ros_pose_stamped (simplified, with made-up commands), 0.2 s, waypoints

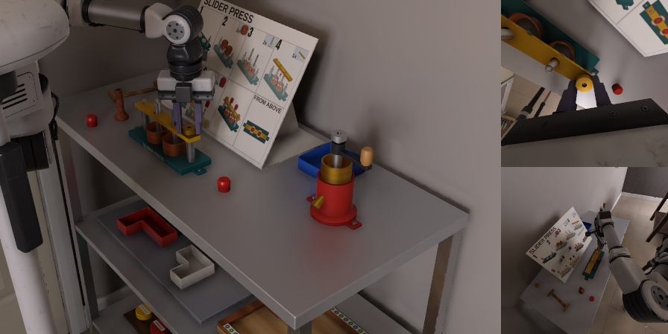R 593 -71 97, -1 -1 -100, 56 -83 0, 30. Base. Camera -301 -924 745, 68 52 -52, 61 -79 -1
pose: {position: {x: 0.5927, y: -0.0712, z: 0.0975}, orientation: {x: 0.957, y: 0.290, z: -0.005, w: 0.003}}
gripper: {position: 0.0296}
base: {forward: 0.0000, left: 0.0000, turn_left: 0.000}

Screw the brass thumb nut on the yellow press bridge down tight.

pose: {position: {x: 0.5927, y: -0.0712, z: 0.0975}, orientation: {x: 0.956, y: 0.294, z: -0.005, w: 0.004}}
gripper: {position: 0.0000}
